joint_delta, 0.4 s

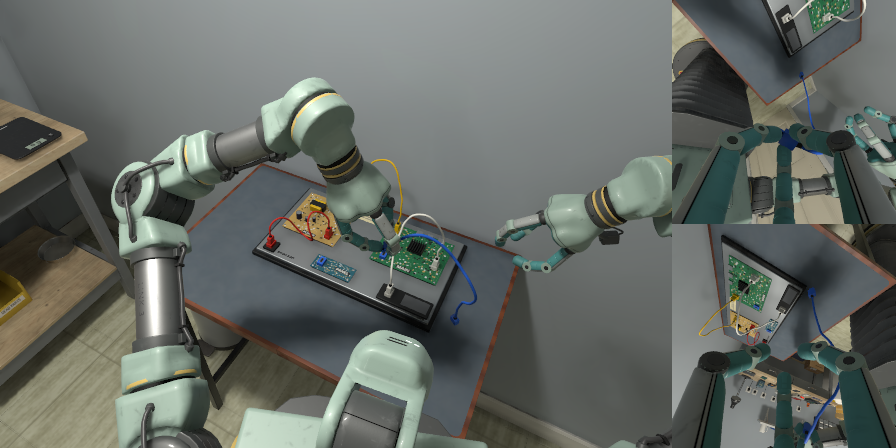R joints 109 61 -75 104 -92 101 42, 468 -232 1178, 22 54 -81, -92 38 0, 36, tips 0 -26 146, 23 13 146, -22 13 147. L joints 114 24 -65 101 -95 111 31, 385 -6 1236, 0 -44 -90, 93 -33 16, 14, tips 0 15 146, 10 -6 144, -16 -9 146. Torso joints 335. Base. Camera -92 7 1744, 70 9 -71, 14 -99 1

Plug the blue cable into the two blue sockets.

R463483543601473375725499t500500500i500500501m500500500 L561525515297541555281487t500489494i500501500m509511494 B500500500
